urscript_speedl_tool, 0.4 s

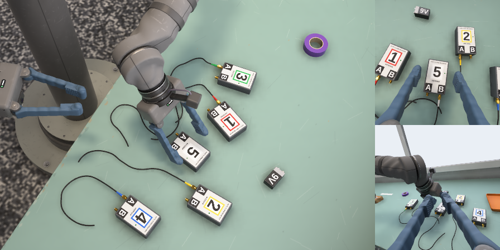R -212 869 473, 99 9 -12, -12 0 -99, 19. L 7 1024 451, 38 87 -31, -63 0 -78, 74. Camera 1081, 0 90 44, 100 -1 0

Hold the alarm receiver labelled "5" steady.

speedl(in_tool([0.000, 0.000, 0.000, 0.00, 0.00, 0.00]), a=5) # right
rq_move(215) # right
speedl(in_tool([-0.019, -0.002, 0.055, 0.00, 0.00, 0.00]), a=5) # left
rq_move(104) # left
